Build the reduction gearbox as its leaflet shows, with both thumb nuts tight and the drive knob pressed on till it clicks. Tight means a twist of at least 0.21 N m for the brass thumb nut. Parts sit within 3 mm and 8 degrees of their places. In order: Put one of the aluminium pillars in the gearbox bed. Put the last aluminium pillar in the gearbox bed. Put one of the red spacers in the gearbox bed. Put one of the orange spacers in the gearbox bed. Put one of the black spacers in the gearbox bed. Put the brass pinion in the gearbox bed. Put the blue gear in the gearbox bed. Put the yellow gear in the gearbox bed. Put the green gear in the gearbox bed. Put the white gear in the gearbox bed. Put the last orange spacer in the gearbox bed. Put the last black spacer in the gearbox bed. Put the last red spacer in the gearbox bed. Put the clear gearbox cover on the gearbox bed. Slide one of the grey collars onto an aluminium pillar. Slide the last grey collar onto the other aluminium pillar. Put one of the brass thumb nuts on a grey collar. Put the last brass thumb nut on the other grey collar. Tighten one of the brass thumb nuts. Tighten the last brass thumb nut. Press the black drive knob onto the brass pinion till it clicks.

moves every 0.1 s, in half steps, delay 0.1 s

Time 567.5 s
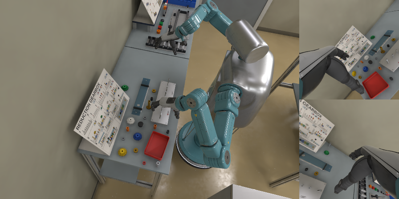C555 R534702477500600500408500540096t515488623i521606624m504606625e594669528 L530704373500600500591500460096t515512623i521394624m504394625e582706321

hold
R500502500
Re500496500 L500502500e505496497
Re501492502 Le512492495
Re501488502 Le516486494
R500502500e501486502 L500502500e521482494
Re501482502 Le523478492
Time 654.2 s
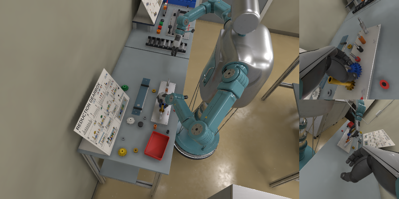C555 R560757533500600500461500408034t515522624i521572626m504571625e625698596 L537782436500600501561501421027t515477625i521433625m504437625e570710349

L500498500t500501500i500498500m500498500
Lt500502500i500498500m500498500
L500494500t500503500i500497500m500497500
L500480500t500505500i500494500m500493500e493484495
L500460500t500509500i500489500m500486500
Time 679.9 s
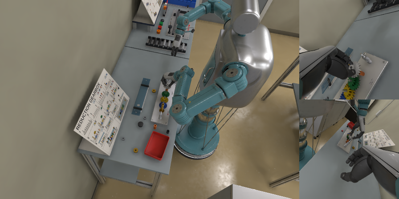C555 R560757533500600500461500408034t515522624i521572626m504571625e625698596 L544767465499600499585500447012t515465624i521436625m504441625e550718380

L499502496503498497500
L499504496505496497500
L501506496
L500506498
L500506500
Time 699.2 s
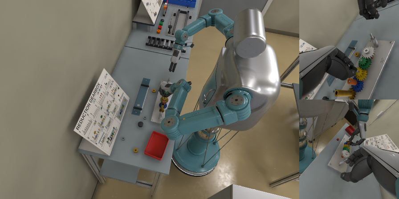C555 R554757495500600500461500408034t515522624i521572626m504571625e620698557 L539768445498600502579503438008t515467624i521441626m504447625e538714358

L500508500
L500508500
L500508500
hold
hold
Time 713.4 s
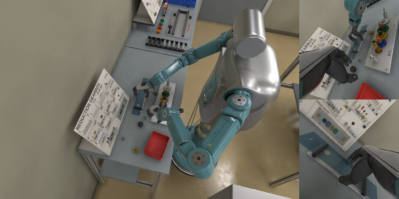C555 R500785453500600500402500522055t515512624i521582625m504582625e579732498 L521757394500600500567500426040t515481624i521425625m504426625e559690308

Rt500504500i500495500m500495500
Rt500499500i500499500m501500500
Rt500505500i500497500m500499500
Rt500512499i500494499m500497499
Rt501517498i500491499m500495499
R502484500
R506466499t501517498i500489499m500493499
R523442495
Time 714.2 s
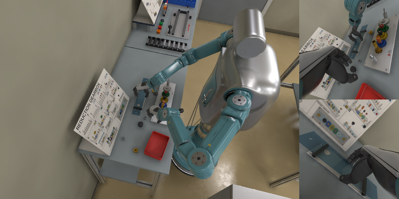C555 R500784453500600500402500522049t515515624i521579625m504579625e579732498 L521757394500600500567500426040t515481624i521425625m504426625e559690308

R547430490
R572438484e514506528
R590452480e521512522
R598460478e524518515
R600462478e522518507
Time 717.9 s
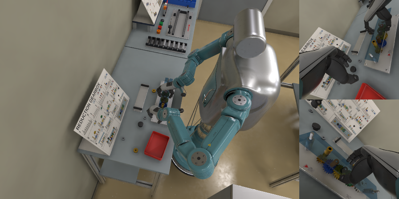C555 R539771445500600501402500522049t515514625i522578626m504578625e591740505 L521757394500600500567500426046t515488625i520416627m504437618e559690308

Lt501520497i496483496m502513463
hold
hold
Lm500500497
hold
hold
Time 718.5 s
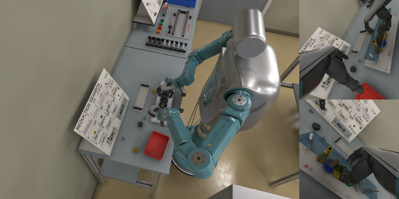C555 R539771445500600501402500522049t516514624i521578625m504578625e591740505 L521757394500600500567500426070t515512623i515398625m506456574e559690308

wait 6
R500500500500502500500t501511499i500493499m500496499 L488508494500502500500t500491501i500503500
Rt500503500i500498500m500499500 L473518490500504500500t500486501i500509500
Rt500499500i500501500m500501500 L452532480500508498500t500485499i500510500
Rt500499500i500502500m500501500 L435544474500512498500t500487494i500507499
R500498500t500498500i500502500m500502500 L426550469500512500500t500487487i500508491
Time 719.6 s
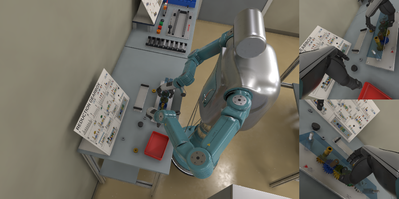C555 R539771445500600501403500523051t516513624i521579625m504579626e591741504 L516761391500600500565500424053t516500624i515408626m506456574e558690309

R500494500t500498500i500502500m500503500 L421552466500512502500t500489484i500511483
R500478502t500493500i500506500m500507500 L421552466500512502500t500490488i500511483e466504532
R502464508t500493500i500507500m500507500 L419552467500512500500t500495493i501508489e467514536
R507460521500490500500i500506500 L419552467500514500500t500497498i501503497e470532541
R512466536500480500500t500498500 L421554466500514500500t500497499i500499500
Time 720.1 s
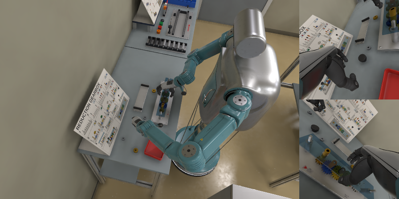C555 R539767445500600501403500523063t515507625i521585625m504586626e590740505 L495774383501600500556499417028t516483607i516423608m506456574e551692316

R516470554500472500500 L421550468500512502500t500495499i500502499m500500499
R519474567500466500500e526468599 L428548469500512502500t500499500m499500500
R523474575500462500500 L445538475498510502500t500498500i500505499m500500499
R523476577500460498500 L464524484498506502500t501496500i501506499m500500497
R525474576500460498500 L482510492t500501500i500500501m500500501
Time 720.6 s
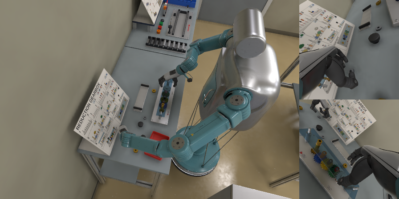C555 R544759460499600501400499496068t515505625i521588625m504588626e595733525 L477787376501600500546500411023t516479606i516426607m506456574e544707331

R525474576500462498500 L495504495
R523474575500462500500 Lm500500502
R523476575500462500500 Lt500502500i500498500
R523476575500462498500
R522476573498464498500 L500500500
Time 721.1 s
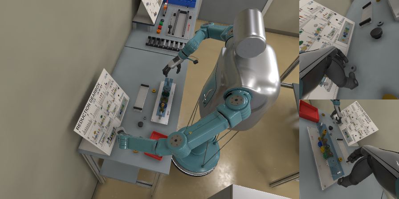C555 R550752480499600501408500461068t515505625i521588625m504588626e613715549 L474788374500600500546500411024t516480606i517426608m506456574e543708334

R518478564498468498500
R515482548500476500500
R508490525500488500500
R502498508
hold
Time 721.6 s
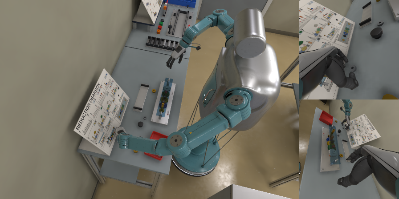C555 R555747494499600500420499440068t515505625i521588625m504588626e627698558 L474788375500600500546500411025t516480606i517425607m506456574e543708334

hold
hold
hold
L498510500t500496500i500505500
L498518502
L498522502i500505500
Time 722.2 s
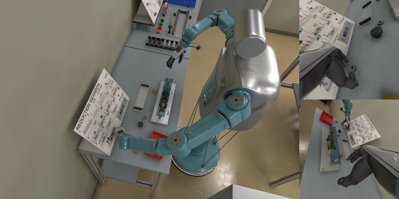C555 R555747494499600500420500440068t515505625i521588625m504588626e627698558 L474790375500600500546500411022t516479606i517428607m506456574e543709335

L498518500i501505500
L500512500t501498500i501505500
L500506500t501498500i501505500
Lt501497500i501505500
Lt500497500i500505500
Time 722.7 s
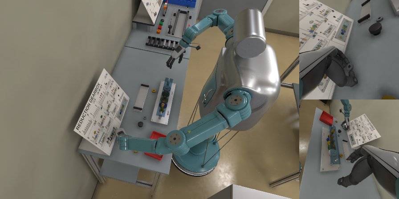C555 R555747494499600500420500440068t515505625i521588625m504588626e627698558 L474793375500600500546500411014t517475606i518435607m506456574e543712338

Lt500496500i500505500
Lt500496500i500505500
Lt500499500i500500501
Lt500499499i500501499
Lt501497498i501503498m500500497
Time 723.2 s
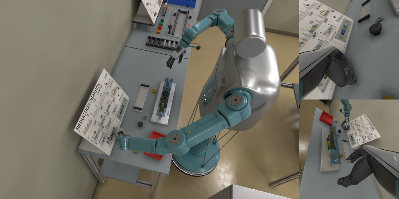C555 R555747494499600500420500440068t515505625i521588625m504588626e627698558 L474793375500600500546500411009t517472607i518439608m506456574e543711338

Lt501496498i501505497
L500496500m500500497
L500488500t500496499i501506498m500500497
L502472502m500500497
L510460506m500500497
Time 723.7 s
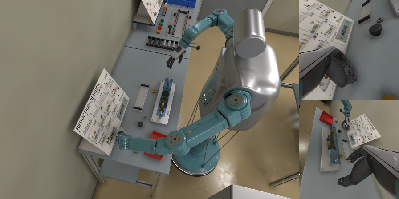C555 R555747494499600500420500440068t515505625i521588625m504588626e627698558 L474791375500600500546500411007t518470606i518439608m506456570e543711337

L529458518500494500500
L550462532500488500500m500500497e512446444
L569466542500484500500
L576468547502482500500
L579470550502482498500m500500497
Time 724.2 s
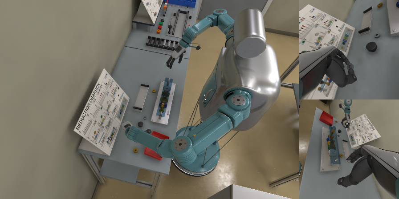C555 R555747494499600500420500440068t515505625i521588625m504588626e627698558 L485781382499600499553499416007t518470607i518439608m506456566e546699325

L576470549502484498500
L576470549502484498500
L581468552502482498500m500499499
L586464555500480500500
L589462558500480500500
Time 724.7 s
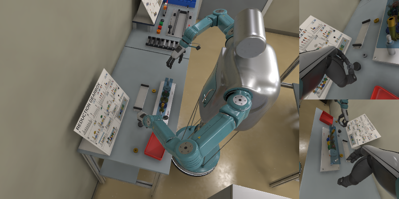C555 R555747494499600500420500440068t515505625i521588625m504588626e627698558 L507773395500600500566499425007t518469607i518439608m506456563e549692318

L589462558502480500500
L586464557502480500500
L577470550500482500500
L553490535500488500500
L529512518500494498500
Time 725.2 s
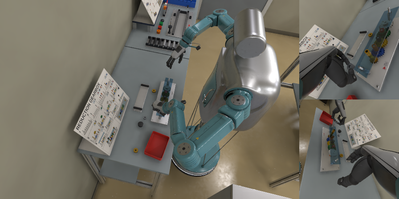C555 R555747494499600500420500440068t515505625i521588625m504588626e627698558 L528764409500600500578500437008t518469607i518439608m506455563e549699320

L512514508
L504508501
L500502500500500500500
hold
L500500500
L500504500498500500500
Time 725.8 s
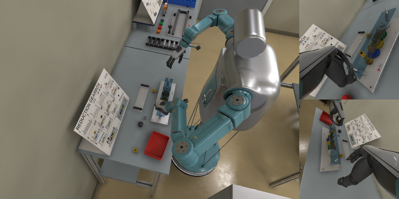C555 R555747494499600500420500440068t515505625i521588625m504588626e627698558 L531766410500600500579500439008t518469607i518439608m506455563e548702323

L500508500
L500510500498500498500
L500508500
L500506500
L500508500
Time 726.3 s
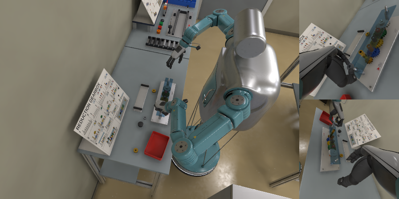C555 R555747494499600500420500440068t515505625i521588625m504588626e627698558 L531768410501600499579499439008t518469607i518439608m506455563e547702324

L500508500
L500508500
hold
hold
hold
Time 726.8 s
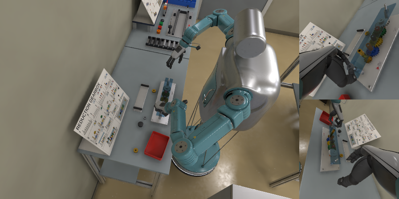C555 R555747494499600500420500440068t515505625i521588625m504588626e627698558 L531770410501600499579498439008t518469607i518439608m506455563e548703324

L500508500e497498505
L500514500498500502500
L500516500
L502516500498500502500
L502512500
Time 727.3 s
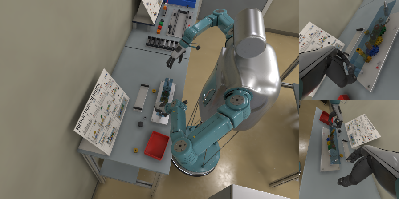C555 R555747494499600500420500440068t515505625i521588625m504588626e627698558 L531772410500600498579499439008t518469607i518439608m506455563e547704325

hold
hold
R492500508500502500500t500503500i500497500m500497500 L500500500t499498499i501505498
R480500519500508500500t500508500i500491500m500492500 Lt500499499i500502499
R461500537500516500500t500503500i500497500m500496500 Lt500501500i500499500
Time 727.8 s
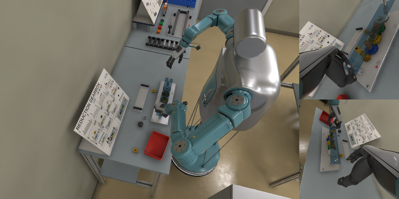C555 R554747494499600500420500441067t515506625i521588625m504588626e627698558 L531773410499600498579499439008t518469607i518439608m506455563e548705325

R448498553500522500500t500510500i500494500m500497500 Lt500502500
R441498558500524498500t500501500i500498500m500498500 Lt500503500i500498500
R443500556500524498500t500504500i500495500m500495500 L498498500t500503501i500498500
R456500543500520500500t500503500i500496500m500495500 L500496500t499505500i499493499m500500502
R471500527500514502500m500496500 L500492500t498509501i498488500m500501506
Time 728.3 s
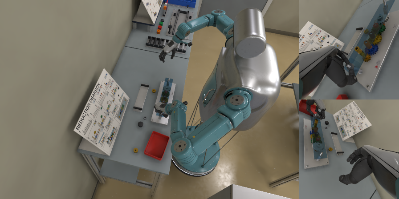C555 R541747507501600499410501456052t516513625i521580625m504581626e623700557 L531773410499600498579499439012t518472607i518436608m506455563e548705325

R487500513t500509499i500494499m500497499 L500482500i499490500
R495500505t501520496i500486498m500492498 L496470501500502500500t499505500i499494500m500500506
Rt500502500i500498500m500498500 L482462502500506500500t500501499m500500506
Rt499495501i500504501m500501501 L464466502502510500500
Rm500504501 L441492503502516500500
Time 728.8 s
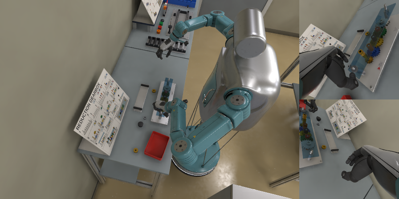C555 R537747511500600500408500462027t516528623i521568624m504573624e622700557 L529767410499600498578499437026t516481607i517425608m506456571e547702324

L425524504502524498500
L421546505502528498500m500500501e482488518
L425556504504528499500e478494530
L443570502502518502500e484514530
L462578502e491532533
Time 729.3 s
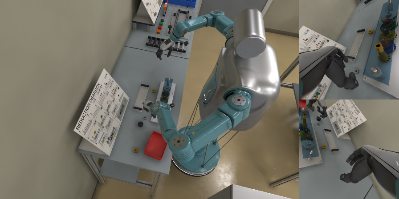C555 R537747511500600500408500462043t515518625i521576626m504576625e622700557 L511774412501600499563499422025t516481607i516425608m506456574e543698328

L484568502
L496546501
L500524500
hold
hold
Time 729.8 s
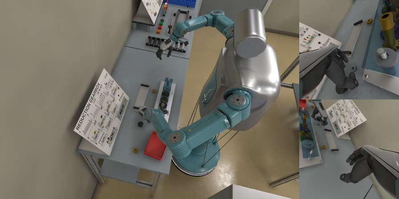C555 R538747511500600500408500462043t515518625i521576626m504576625e622700557 L506788412500600500561500421025t516481607i516425608m506456574e542704333

hold
L502510500t500496500i500505500
L500520502502500498500
L500522502i501505500
L500518502500500500500i501505500
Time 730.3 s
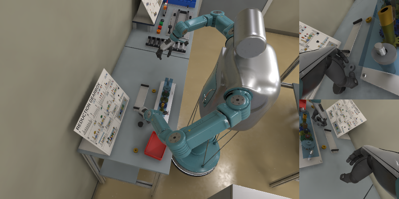C555 R538747511500600500408500462043t515518625i521576626m504576625e622700557 L506791412501600500561500421020t516478607i517429608m506456574e542705334

L500512500i501505500
L500506500t501497500i501505500
Li500505500
L500502500t501496499i500505500
Lt500496499i500505500
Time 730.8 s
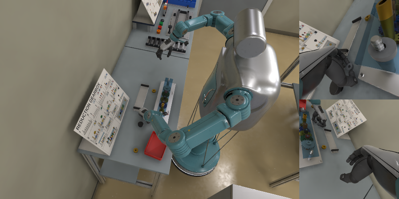C555 R538747511500600500408500462043t515518625i521576626m504576625e622700557 L506793412500600500561500421013t517475607i518436608m506456574e543707335

Lt500496500i500505500
Lt500497500i500505500
Lt500500499i500501499
Lt501498498i501503498m500500497
Lt501496498i501504498
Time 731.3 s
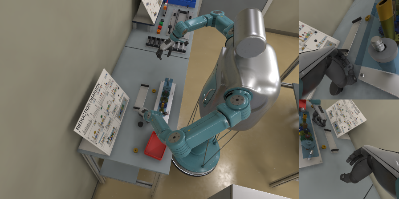C555 R538747511500600500408500462043t515518625i521576626m504576625e622700557 L506793412500600500561500421009t517472606i518439608m506456574e543707335

L500496500i501504498m500500497
L500486500t500496498i501506498m500500497
L500472500m500500497
L500458502m500500497
L510434516m500500497
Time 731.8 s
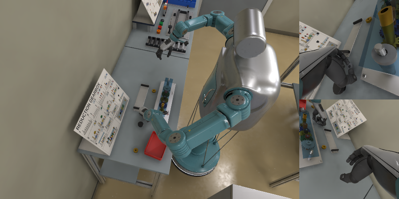C555 R538747511500600500408500462043t515518625i521576626m504576625e622700557 L507789412500600500561500421007t518470606i518439608m506456569e542706334

L520418534
L536430560500494500500m500500497e484482518
L549452581500490500500
L556470594500488500500t499497498m500500497
L556478596500488500500
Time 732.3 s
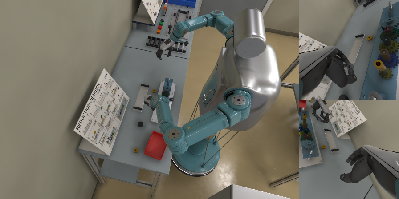C555 R538747511500600500408500462043t515518625i521576626m504576625e622700557 L515773426500600500565500424007t518470606i518439608m506456565e539701336

L558482596500488500500e480524586
L558482596500490500500m500499499e483520596
L556482596500490500500e490520601
L556482596500490500500e497520605
L558480596500490500500e504516608
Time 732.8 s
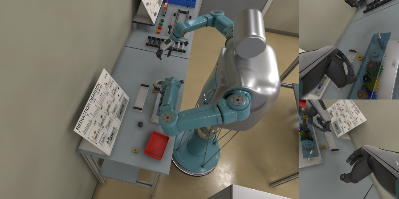C555 R537747511500600500408500462043t515518625i521576626m504576625e622700557 L530768452500600500572500431007t518469607i518439608m506455563e535708360

L558480596500490500500e512514610
L558482594500490500500e520510610
Re500492502 L555486588500490500500
L539500563e532522569
L520516534502496502500e530534532
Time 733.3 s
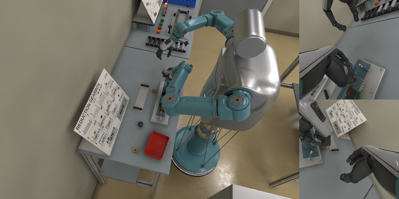C555 R538747511500600500408500462043t515518625i521576626m504576625e622700557 L545764476501600500578499438008t518469607i518439608m506455563e539711388

L507518511e519528510
hold
hold
hold
L500506500500500502500
L500510502499500504500e511516502
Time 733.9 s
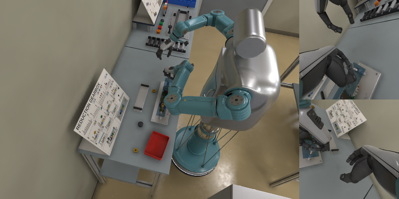C555 R538747511500600500408500462043t515518625i521576626m504576625e622700557 L546766478500600501579500439008t518469607i518439608m506455563e543716392

L500510502e515522501
L500506500e512518497
L500506500e505512497
L500508500
L500510500
